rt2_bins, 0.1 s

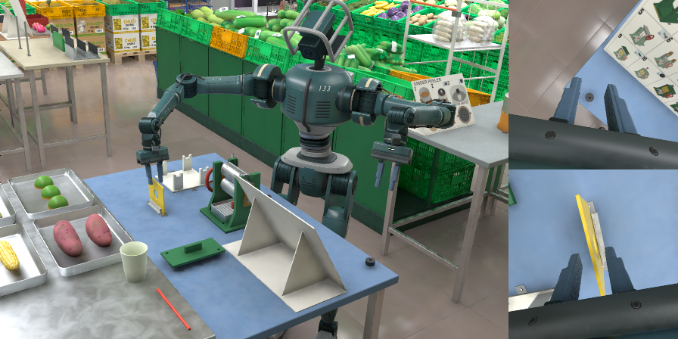R 523 -442 968, 9 15 -98, 85 -52 0, 30. L 566 416 1165, 43 -1 -90, -4 -100 -1, 31. Base. Camera 2104 705 1861, -83 -39 -40, -43 90 3

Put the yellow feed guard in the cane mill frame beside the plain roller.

0 128 128 128 128 128 130 254 128 128 128 128 128 128 184 128 128 128
